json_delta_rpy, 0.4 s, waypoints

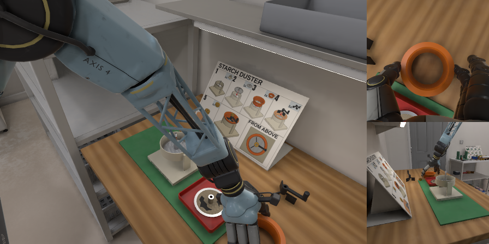R 697 -382 46, 22 -48 -85, -91 -41 0, 124, tips 0 -76 176, 30 101 173, 0 71 179, -30 104 173. Camera 337 -498 686, 49 62 -61, 78 -62 0

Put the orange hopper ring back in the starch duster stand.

{"arm": {"position": {"x": 0.4, "y": 26.7, "z": 49.3}, "grip": 0.71, "thumb": {"thumb_x": 0.0, "thumb_y": 9.3, "thumb_z": 1.4}, "index": {"index_x": 0.0, "index_y": -6.5, "index_z": 2.5}, "middle": {"middle_x": 0.0, "middle_y": -14.2, "middle_z": 1.4}, "ring": {"ring_x": 0.0, "ring_y": -7.4, "ring_z": 3.3}}}
